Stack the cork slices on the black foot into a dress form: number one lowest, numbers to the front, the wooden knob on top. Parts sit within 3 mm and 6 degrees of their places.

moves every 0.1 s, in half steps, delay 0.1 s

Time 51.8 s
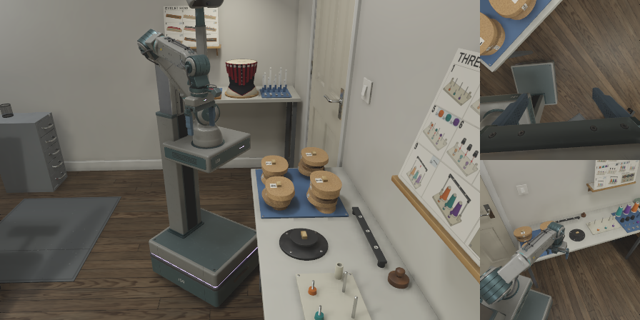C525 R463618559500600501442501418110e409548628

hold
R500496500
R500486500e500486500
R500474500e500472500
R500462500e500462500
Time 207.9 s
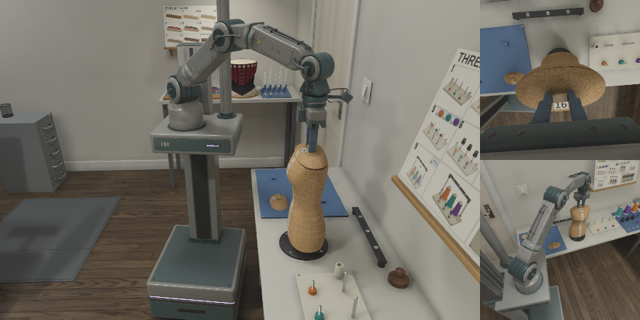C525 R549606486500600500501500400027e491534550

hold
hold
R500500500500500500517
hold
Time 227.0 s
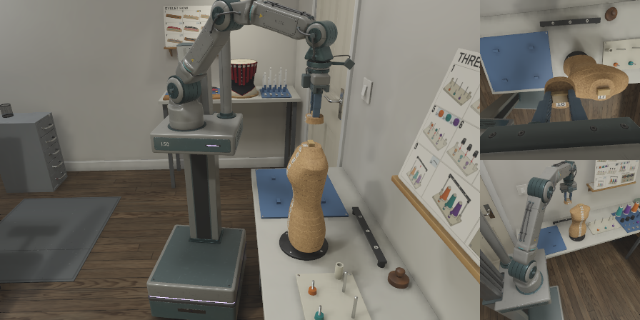C525 R554587504500600500501500400027e490523561

R477518407
R482522429
R490524459
R495518485
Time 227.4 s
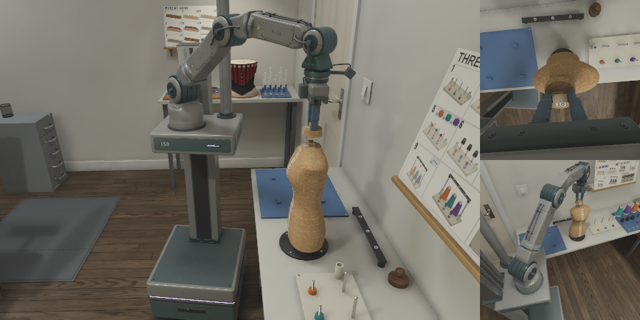C525 R550591487499600501501501400027e491532551

hold
hold
R500500500
hold
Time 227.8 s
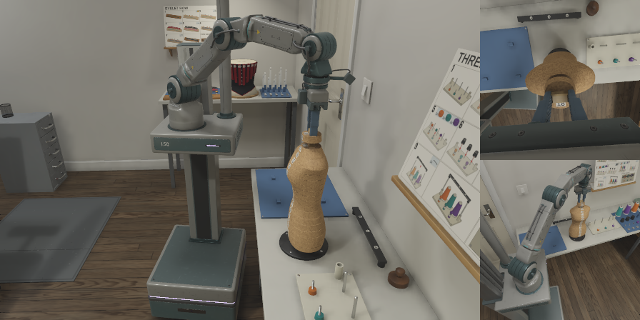C525 R549593486500600500501500400027e491532551

R500502500
R500504500
R498508501
R498508501
R500508500
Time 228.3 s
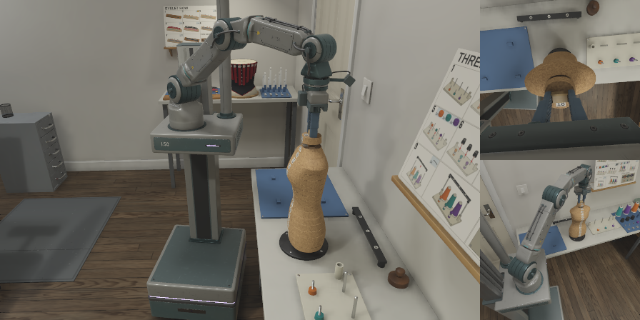C525 R549594486499600500501500400027e491532551

R500508500
R500508500
R500508500
R500508500
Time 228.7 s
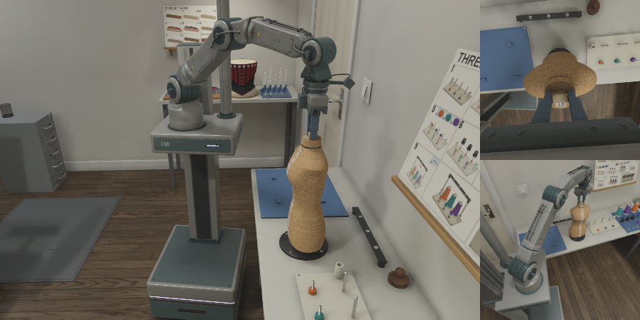C525 R549596486500600500501500400027e491533551

R500506500
R498504501
hold
hold
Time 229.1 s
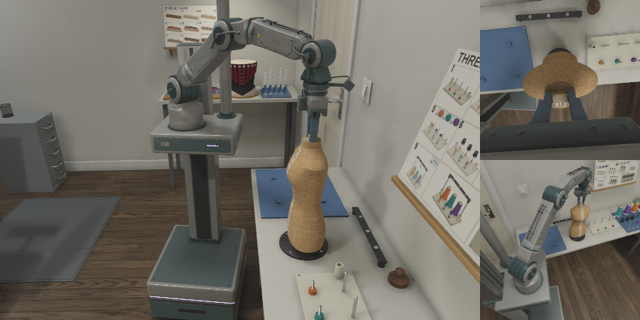C525 R549597486500600500501500400027e491532551

hold
R500500500500500500517
hold
hold
hold
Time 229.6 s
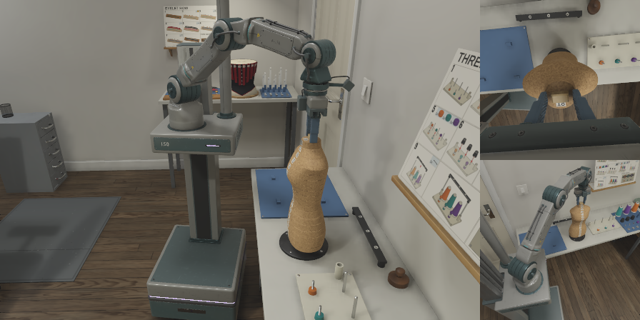C525 R549597486500600500501500400044e491533551

R500498500
R498488501
R495472504500500500516
R483454515
R467444529500500500521e475448536
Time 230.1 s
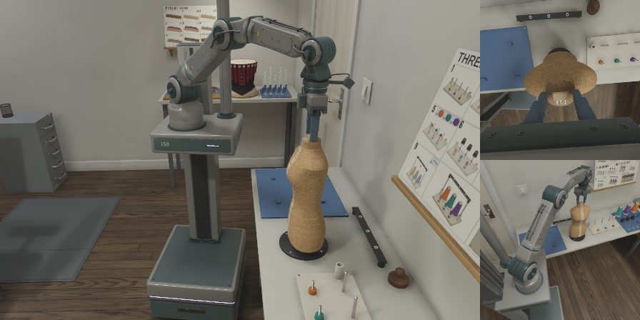C525 R549593486500600500501500400059e490530552

R445452548
R427468562500500500507
R417484569
R416492570
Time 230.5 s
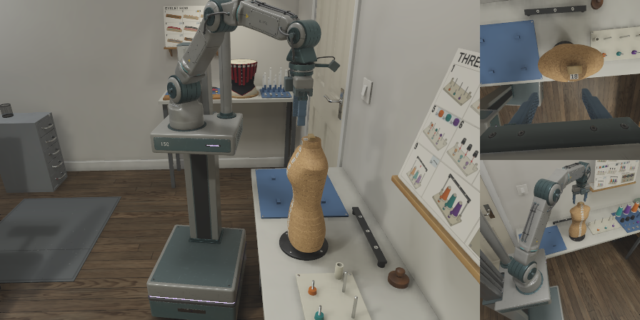C525 R536585497500600500501500400074e478513565

R421498567
R429500561
R448500544
R468500526
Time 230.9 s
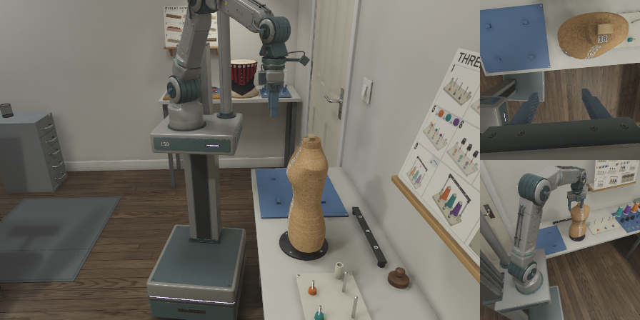C525 R520585511500600500501500400074e466502578

R485500511
hold
hold
hold
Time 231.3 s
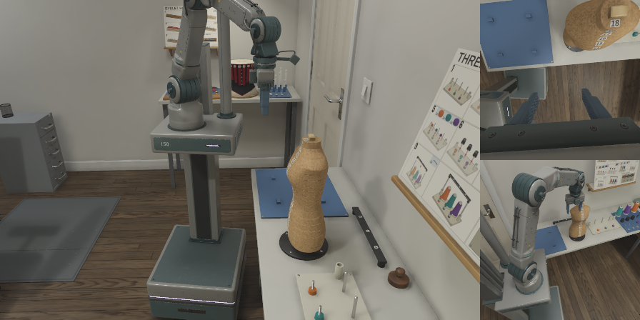C525 R517585513500600500501500400074e465502579

hold
B506500498
B517500494
B529500489
B540499484
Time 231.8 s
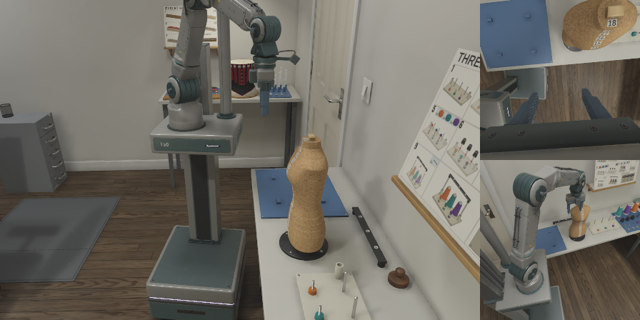C525 R516584508500600500500500400074e464502572

R499502498 B550499481
B557499480
B562499480
R499500498 B565499477
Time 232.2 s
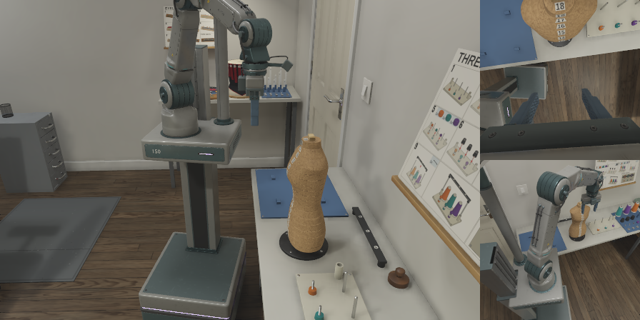C525 R506585482500600500494500400074e457502548

B566498477
B564498477
B560499480
B554499484
